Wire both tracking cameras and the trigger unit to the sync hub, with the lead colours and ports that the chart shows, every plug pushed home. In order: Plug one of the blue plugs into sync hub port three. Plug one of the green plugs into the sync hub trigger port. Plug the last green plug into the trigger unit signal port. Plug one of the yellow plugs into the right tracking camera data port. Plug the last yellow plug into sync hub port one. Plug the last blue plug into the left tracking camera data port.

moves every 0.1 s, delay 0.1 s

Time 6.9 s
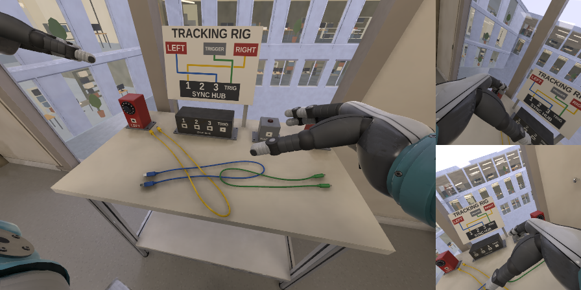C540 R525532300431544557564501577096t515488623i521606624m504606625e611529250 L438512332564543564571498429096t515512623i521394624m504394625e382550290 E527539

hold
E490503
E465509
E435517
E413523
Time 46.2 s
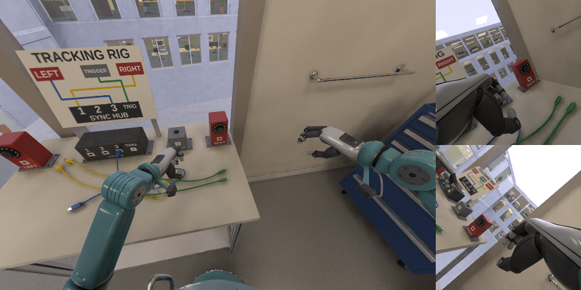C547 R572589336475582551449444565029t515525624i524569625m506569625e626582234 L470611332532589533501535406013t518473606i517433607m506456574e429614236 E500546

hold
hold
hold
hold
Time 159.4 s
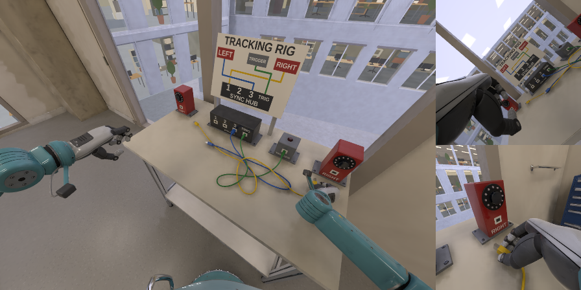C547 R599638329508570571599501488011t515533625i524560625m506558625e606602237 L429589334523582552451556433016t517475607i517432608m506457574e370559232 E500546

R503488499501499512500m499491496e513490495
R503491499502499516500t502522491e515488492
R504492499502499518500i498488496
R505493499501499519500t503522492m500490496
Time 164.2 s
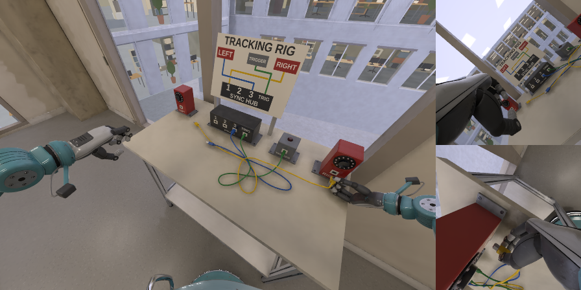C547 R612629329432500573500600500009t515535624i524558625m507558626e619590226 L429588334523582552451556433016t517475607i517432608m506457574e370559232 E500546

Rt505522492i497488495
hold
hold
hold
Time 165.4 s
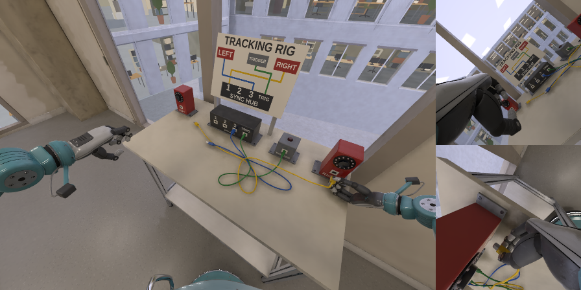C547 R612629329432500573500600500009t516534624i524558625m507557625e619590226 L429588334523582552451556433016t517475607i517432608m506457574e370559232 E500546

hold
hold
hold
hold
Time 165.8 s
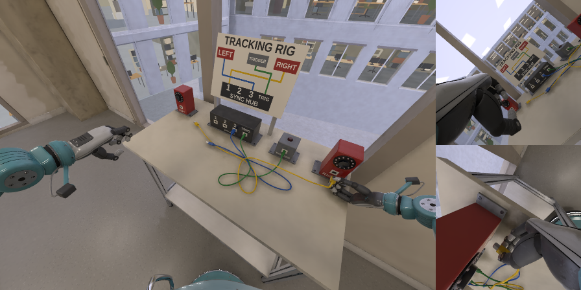C547 R612629329432500573500600500009t516534624i524558625m507557625e619590226 L429588334523582552451556433016t517475607i517432608m506457574e370559232 E500546

hold
hold
hold
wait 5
R503501503502497498500
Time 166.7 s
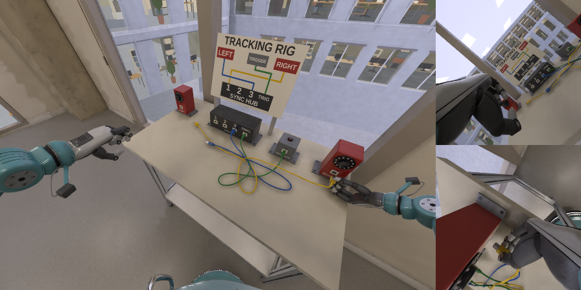C547 R612629329432500573500600500009t516534624i524558625m507557625e619590226 L429588334523582552451556433016t517475607i517432608m506457574e370559232 E500546

R505502506504495496500t503522492i498489496
R505501506504496497500
R503500505
R503500504
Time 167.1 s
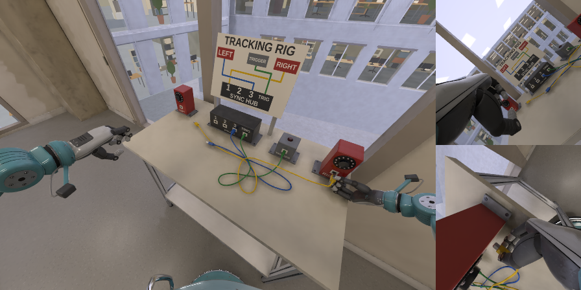C547 R614630331428500569504600504009t516534625i524558625m507557625e619591230 L429588334523582552451556433016t517475607i517432608m506457574e370559231 E500546

R503500503
R503501503
R502500503
hold
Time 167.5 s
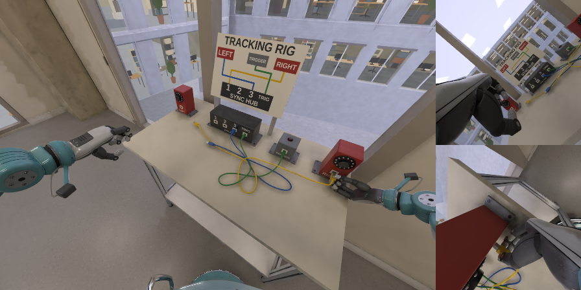C547 R615630332428500569504600504009t516534625i524558625m507557625e619591232 L429588334523582552451556433016t517475607i517432608m506457574e370559232 E500546

R501500500
hold
hold
Rt502523492m499491496
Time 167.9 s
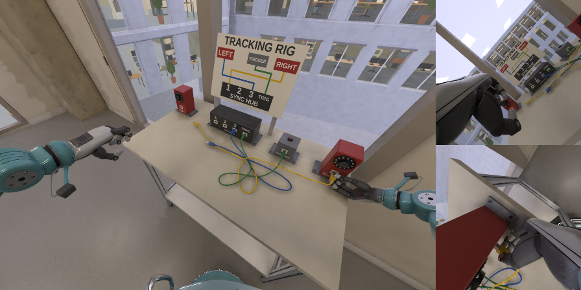C547 R615630333428500569504600504009t516534625i523558625m507557625e619591232 L429588334523582552451556433016t517475607i517432608m506457574e370559232 E500546

R502500502
R504499504
R505499505
hold
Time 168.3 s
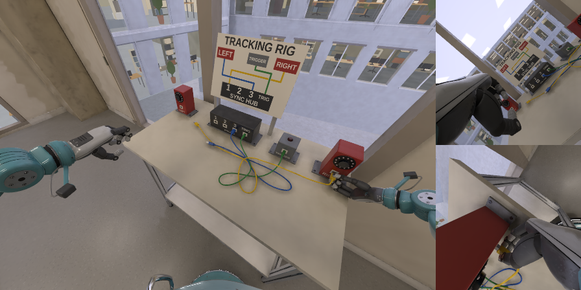C547 R616630333428500569504600504009t515534625i523558625m507558625e619591233 L429588334523582552451556433016t517475607i517432608m506457574e370559232 E500546

hold
hold
hold
R504498504t505528487i498486494m499486493
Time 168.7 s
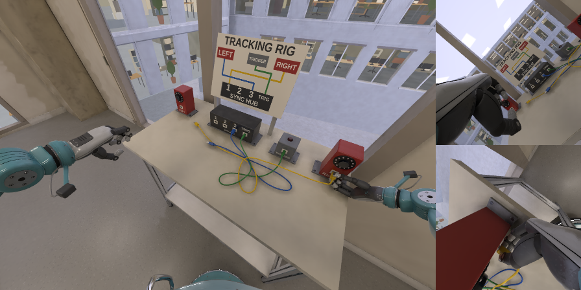C547 R616630334428500569504600504009t515534625i523558625m507558626e619591234 L429588334523582552451556433016t517475607i517432608m506457574e370559232 E500546

R505497505t505530486i497485493
R505497505t506530486i497485494
Rm498485492
hold
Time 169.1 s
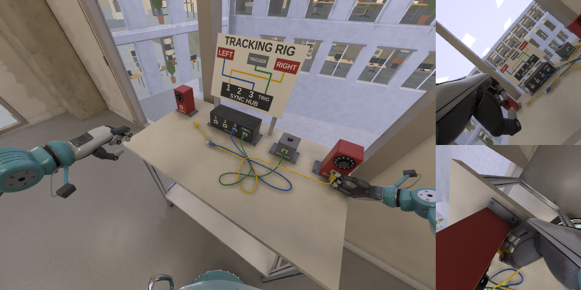C547 R616630334428500569504600504008t514535624i522558625m508558625e620590235 L429588335523582552451556433016t517475607i517432608m506457574e370559232 E500546

hold
R502499502t503516495i499492497m499492497
R500500500t500501500i500499500m500499500
R500500500t500499500i500501500m500501500
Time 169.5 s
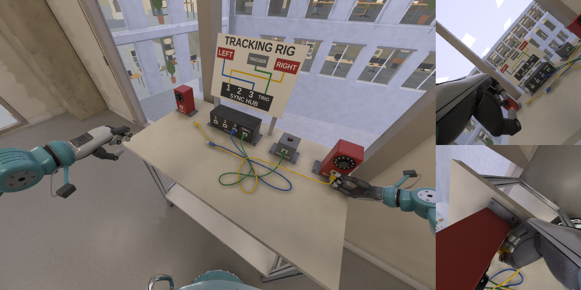C547 R616630334428500569504600504010t515534625i522558625m508558626e619591234 L429588334523582552451556433016t517475607i517432608m506457574e370559232 E500546

R500500499500501500500t500499500i500502500m500502500
R494500494499506501500t500499499i500502499m500502499
R488500489498511502500t500498499i500503499m500503499
R485499487497513503500t500496499i500505500m500505499
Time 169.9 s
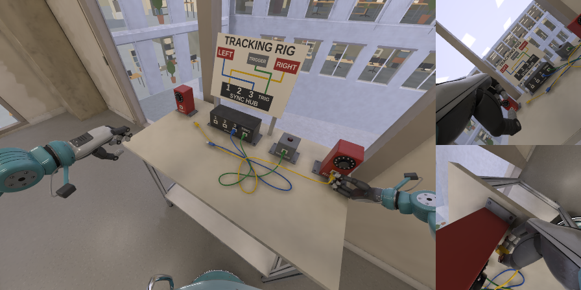C547 R614630332434500575503600502014t514532624i523561624m508561625e618591228 L429588334523582552451556433016t517475607i517432608m506457574e369559232 E500546

R486498488498513503500i501504501m499504500
R491499493499508502500t501498500i501501501
hold
hold
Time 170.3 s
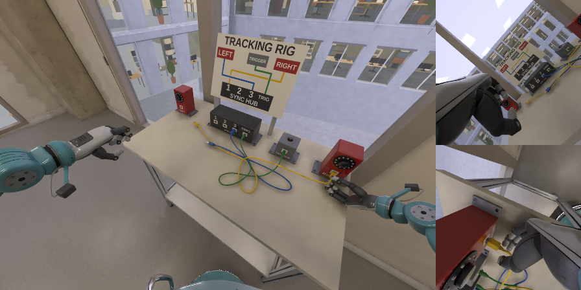C547 R610630329444500583500600500021t515529624i523564625m507564625e617591220 L429588334523582552451556433016t517475607i517432608m506457574e370559232 E500546

hold
Rt500501500
R499501500t500504500i500495500m500495500
R498501501
R498501502t500504500i500495500m500495500
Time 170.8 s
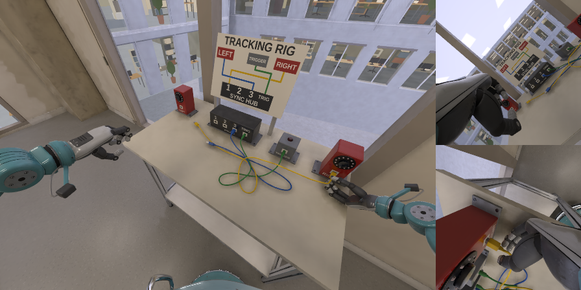C547 R610630329444500583500600500017t515531624i524561625m507562625e617592220 L429588334523582552451556433016t517475607i517432608m506457574e369559232 E500546

Rt500503500i500495500m500495500
Rt500503500i500495500m500495500
Rt500503500i500495500m500495500
R501499500t500503501i500499500m500495500
